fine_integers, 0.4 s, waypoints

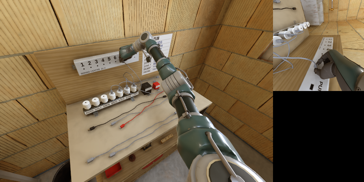R 754 -345 286, 71 -2 -70, 4 100 1, 0, tips 16 38 124, 18 61 126, 7 45 63, -10 43 56, -21 41 51. Base. Head -33 41. Camera 122 -51 598, 64 -41 -65, -54 -84 0
75380,-34512,28601,488,23443,-65,0,1633,3843,12423,1805,6104,12592,693,4487,6289,-979,4304,5632,-2146,4133,5143,0,0,0,-5739,7101

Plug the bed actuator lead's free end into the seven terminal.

76537,-34599,28454,532,23410,-104,21,1810,6502,11249,2078,3443,11398,688,4487,6344,-988,4324,5600,-2110,4133,5144,7,-7,3,-5719,7097
